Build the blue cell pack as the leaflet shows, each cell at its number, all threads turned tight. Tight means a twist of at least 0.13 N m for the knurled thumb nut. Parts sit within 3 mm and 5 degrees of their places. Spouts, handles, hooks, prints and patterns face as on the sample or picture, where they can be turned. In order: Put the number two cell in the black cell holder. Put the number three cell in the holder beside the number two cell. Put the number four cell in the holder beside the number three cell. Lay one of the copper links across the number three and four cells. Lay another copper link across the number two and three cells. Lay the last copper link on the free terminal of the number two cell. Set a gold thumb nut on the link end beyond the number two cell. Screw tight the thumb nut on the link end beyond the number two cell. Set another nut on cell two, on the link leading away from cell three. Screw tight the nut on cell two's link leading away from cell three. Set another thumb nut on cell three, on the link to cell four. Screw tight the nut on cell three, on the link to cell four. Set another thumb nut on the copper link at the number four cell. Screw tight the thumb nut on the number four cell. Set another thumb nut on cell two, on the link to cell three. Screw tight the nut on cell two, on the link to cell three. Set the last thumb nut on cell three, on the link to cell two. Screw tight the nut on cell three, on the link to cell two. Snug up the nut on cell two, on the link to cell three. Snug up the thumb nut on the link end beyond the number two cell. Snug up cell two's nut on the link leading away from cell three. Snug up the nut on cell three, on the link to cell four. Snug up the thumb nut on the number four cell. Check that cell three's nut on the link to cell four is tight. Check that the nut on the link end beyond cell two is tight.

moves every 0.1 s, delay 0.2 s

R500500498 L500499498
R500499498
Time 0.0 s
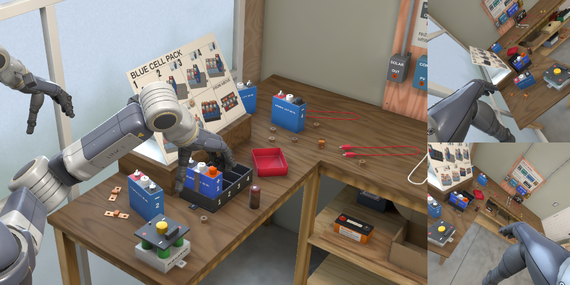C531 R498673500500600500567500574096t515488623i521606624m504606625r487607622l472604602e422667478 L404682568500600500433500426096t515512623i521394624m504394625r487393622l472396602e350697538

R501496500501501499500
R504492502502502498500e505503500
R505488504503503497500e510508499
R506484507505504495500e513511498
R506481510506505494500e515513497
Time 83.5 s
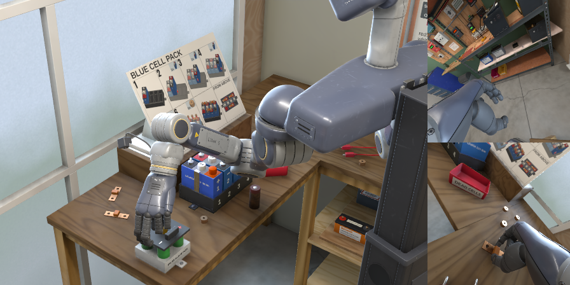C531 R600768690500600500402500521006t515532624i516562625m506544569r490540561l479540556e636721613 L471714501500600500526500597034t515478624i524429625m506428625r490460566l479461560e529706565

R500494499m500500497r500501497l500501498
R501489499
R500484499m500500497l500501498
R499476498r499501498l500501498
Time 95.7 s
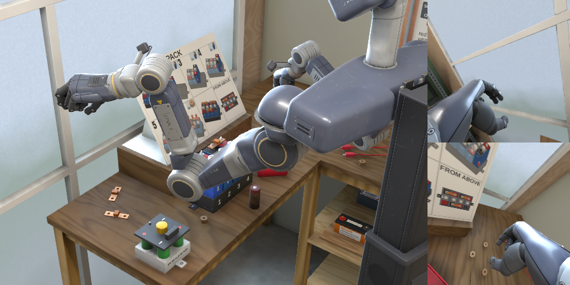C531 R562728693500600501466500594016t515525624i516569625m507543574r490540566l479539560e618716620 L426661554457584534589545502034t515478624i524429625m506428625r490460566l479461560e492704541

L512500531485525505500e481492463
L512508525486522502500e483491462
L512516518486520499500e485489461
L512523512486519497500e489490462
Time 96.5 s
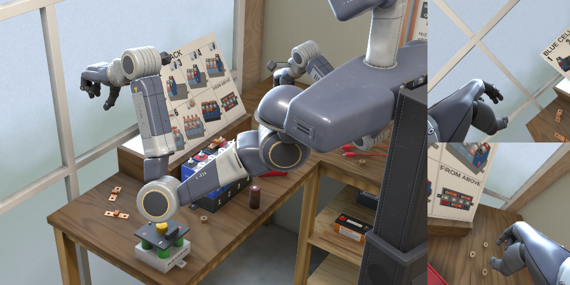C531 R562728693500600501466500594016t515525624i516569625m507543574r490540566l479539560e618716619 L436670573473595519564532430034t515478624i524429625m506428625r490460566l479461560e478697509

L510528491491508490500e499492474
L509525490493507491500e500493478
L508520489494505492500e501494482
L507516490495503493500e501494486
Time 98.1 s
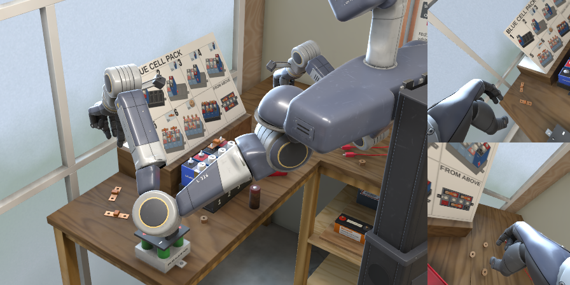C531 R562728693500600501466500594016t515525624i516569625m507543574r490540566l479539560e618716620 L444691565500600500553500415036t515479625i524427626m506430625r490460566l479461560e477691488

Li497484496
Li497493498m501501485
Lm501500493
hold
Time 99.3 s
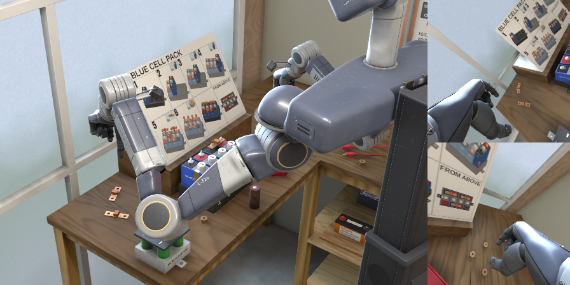C531 R562728693500600501466499594016t515525624i516569625m507543574r490540566l479539560e618716620 L442701570500600500542500409044t515494624i515413625m507456575r490460566l479461560e479695490

L494546520501517501500t500491500i500505500
L495546518500517501500t500499500i500505500
L495547517500516500500t500498500i500504500
L495548515501516500500
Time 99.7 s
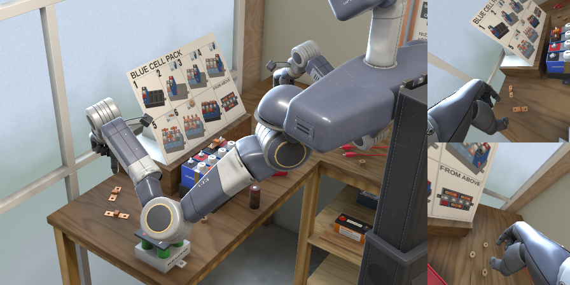C531 R562728693500600501466499594016t515525624i516569625m507543574r490540566l479539560e618716620 L439721579500600500518500402022t515479624i515427626m507456575r490460566l479461560e482701496

L496548513501516501500t501490498i501511498m500500498r500500498l500500499
L498543509500515501500t500499500i500502500m499500500r499500500l500501500
L499536505500513501500t500499500i500499500r499500500
L500527502501509501500m500500501r500500501l500500501
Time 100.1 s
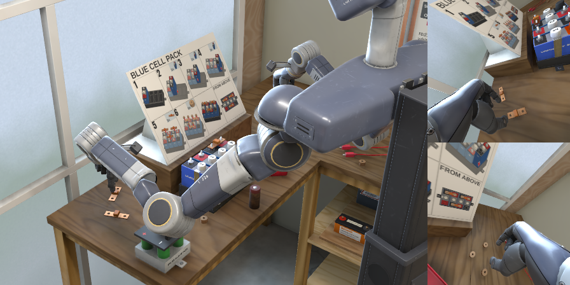C531 R562728693500600501466499594016t515525624i516569625m507543574r490540566l479539560e618716619 L436743586501600500494500400017t515476624i515432625m507456574r490460566l479461559e482704504

L501518500501506501500e498498507
L501508499500503500500e497497504
L500502499500501500500
hold
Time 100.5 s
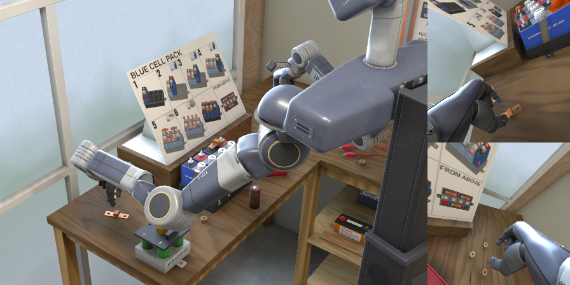C531 R562728693500600501466500594016t515525624i516569625m507543574r490540566l479539560e618716619 L436755588500600500480500402016t515475624i515432625m506456575r490460566l479461560e482704510

hold
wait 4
L501498499
hold
hold
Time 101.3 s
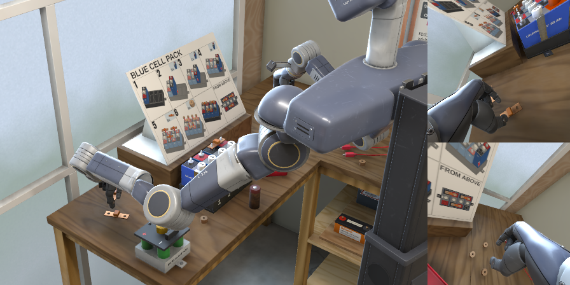C531 R562728693500600501466500594016t515525624i516569625m507543574r490540566l479539560e618716620 L435756588500600500478500402016t515475624i515431625m506456575r490460566l479461560e482703510

hold
L501505499
L501512499
L502517500
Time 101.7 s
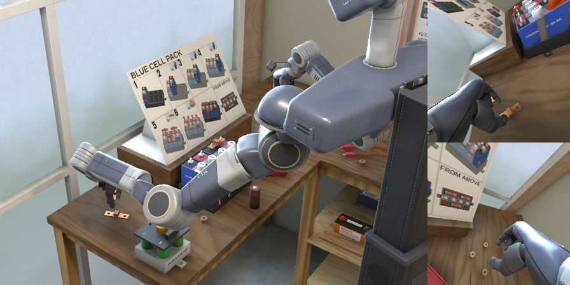C531 R562728693500600501466500594016t515525624i516569625m507543574r490540566l479539560e618716620 L435756588500600500478500402016t515475624i515431625m506456575r490460566l479461560e482703510

L501518500
L501516500
L502512499
L501508499
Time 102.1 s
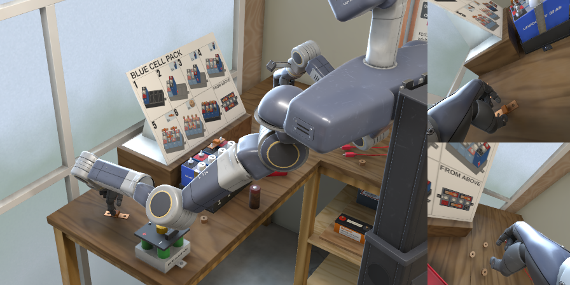C531 R562728693500600501466500594016t515525624i516569625m507543574r490540566l479539560e618716620 L435764588500600500478500402016t515475624i515431625m506456575r490460566l479461560e483705512

L501505499
hold
hold
L501499500
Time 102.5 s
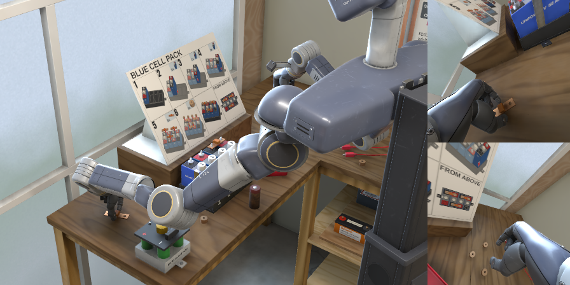C531 R562728693500600501466500594016t515525624i516569625m507543574r490540566l479539560e618716620 L435768587500600500478500402016t515475624i515431625m506456575r490460566l479461560e484706513

hold
Lt500496500i500504500
Lt500495500
Lt500495500i500505500
Lt500496500i500505500
Lt500496500i500505500
Li500505500
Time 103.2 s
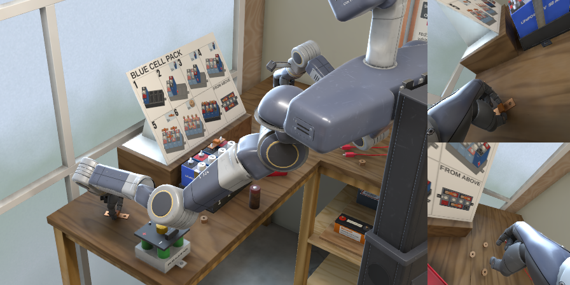C531 R562728693500600501466500594016t515525624i516569625m507543574r490540566l479539560e618716620 L435768588500600500478500402010t515471624i515435625m506456574r490460566l479461560e484706513

Lt500498499i500503499
Lt500494498i501507498m500500498r500500498l500500498
Lt501489497i502511496m500500497r500500497l501500497
Lt501489497
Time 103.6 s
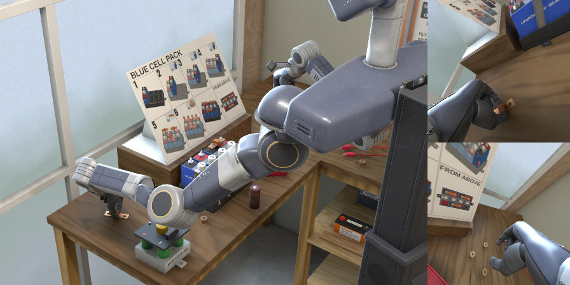C531 R562728693500600501466500594016t515525624i516569625m507543574r490540566l479539560e618716620 L435767588500600500478500402008t515469624i515437626m506456574r490460566l479461560e484706513

Lt501488497i502511497m500500497r500500497l501499497
Lm500500497r500500497
Lm500500497l500500498
Lm500500497r500500497l500500498
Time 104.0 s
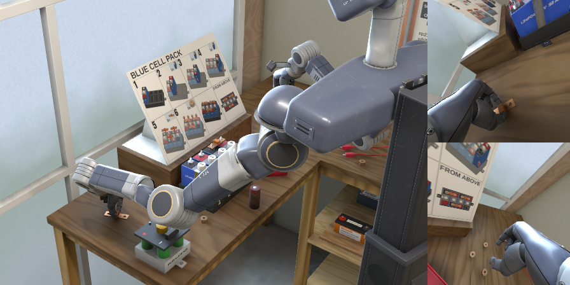C531 R562728693500600501466500594016t515525624i516569625m507543574r490540566l479539560e618716620 L435768588500600500478500402006t515468624i516438625m507456571r490460563l479460556e484706513

hold
Lm500500497r500499497l500499498
L501496499
L501493499m500500497r500499498l500499498
L501488499
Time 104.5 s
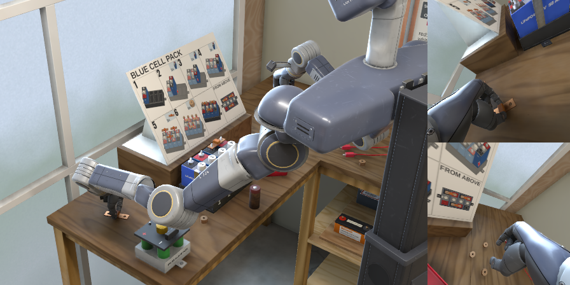C531 R562728693500600501466500594016t515525624i516569625m507543574r490540566l479539560e618716620 L435767588500600500478500402006t515468624i516438626m507456567r490460559l479459553e484706513

L502483500m500500497r500499498l500499498
L503476500500499500500
L505468501500497500500e496495490
L510460503500492500500m500499499r499498499e498497485
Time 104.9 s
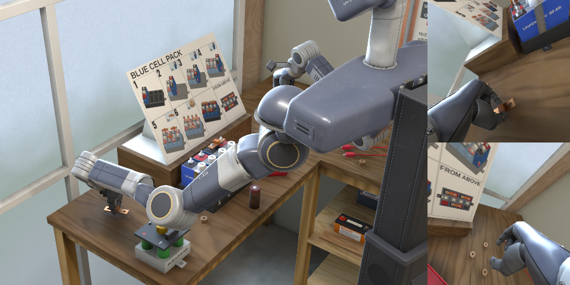C531 R562728693500600501466500594016t515525624i516569625m507543574r490540566l479539560e618716620 L435763588500600500478500403006t515468624i516438626m507456564r490459557l478459552e483705512

L518455505500487500500e502501483
L528457508500484500500
L535463511500483500500
L540469513500483500500
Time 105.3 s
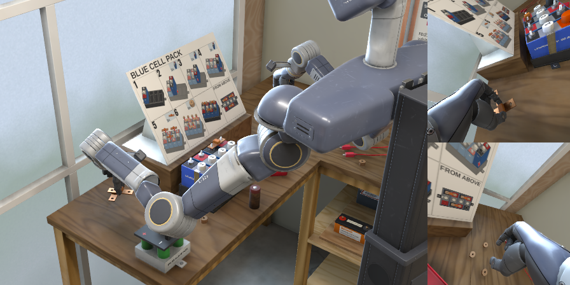C531 R562728693500600501466500594016t515525624i516569625m507543574r490540566l479539560e618716620 L441745589500600500492500400007t515468624i516438626m507455562r490457556l478458551e483705505

L544475514500483499500
L547481516500483499500
L549485516500483499500e506508510
L550487516500483500500e504506514
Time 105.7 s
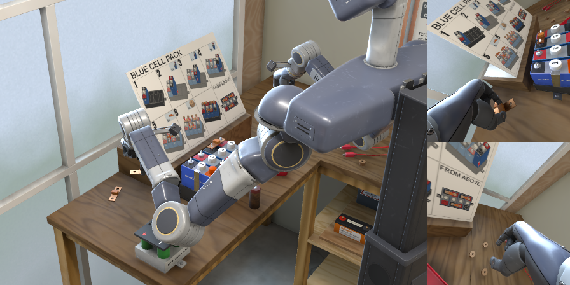C531 R562728693500600501466500594016t515525624i516569625m507543574r490540566l479539560e618716619 L458732595500600500518500402007t515468624i516438626m507455562r490457556l478458551e487709502

L550488516500483500500t502489497e503504521
L549488516500483499500
L549488516500482499500
L549489516500482500500
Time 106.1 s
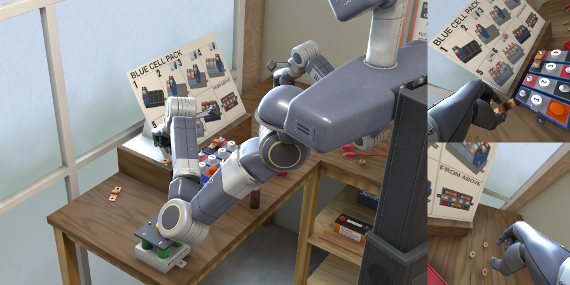C531 R562728693500600501466500594016t515525624i516569625m507543574r490540566l479539560e618716620 L480727603500600500542500409007t515468624i516438626m507455562r490457556l478458551e490712508

L549491516500483500500
L549494516500483500500e507493545
L547498515500483500500e511492545
L539506512500485500500e515497536
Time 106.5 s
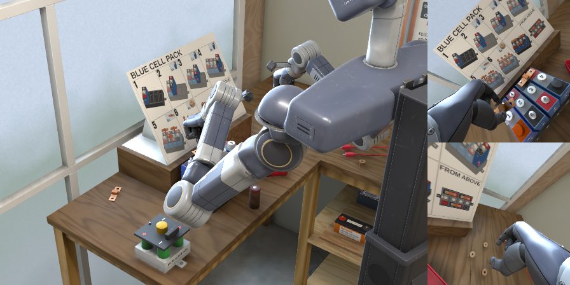C531 R562728693500600501466500594016t515525624i516569625m507543574r490540566l479539560e618716620 L501723610500600500564500423007t516468624i516438626m507455562r490457556l478458551e492712524

L530514509500488500500e516502524
L517516504500492500500
L506513500500495500500
L501508498
